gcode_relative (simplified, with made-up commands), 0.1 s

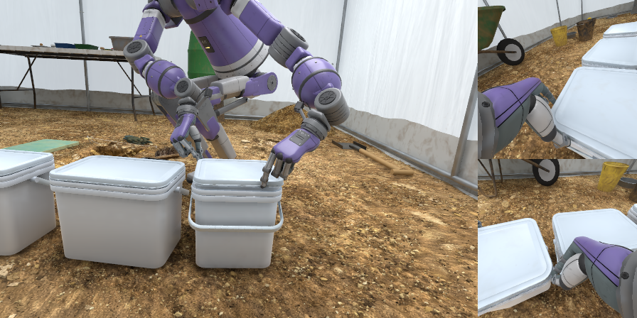R 329 314 246, -32 38 -87, 94 19 -27, 0, tips 14 38 124, 19 49 125, 7 44 68, -10 42 61. L 292 583 248, 3 -33 -94, -99 -10 0, 50, tips 12 -1 124, 13 -88 126, 7 -45 63, -10 -43 56. Camera 824 1019 469, -66 -70 -25, -74 68 5

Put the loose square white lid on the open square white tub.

T1 G91 G1 X0.4 Y0.1 Z-1.8
T2 G91 G1 X0.2 Y0.1 Z-2.1 A0.0 B0.0 C0.0 S35.0
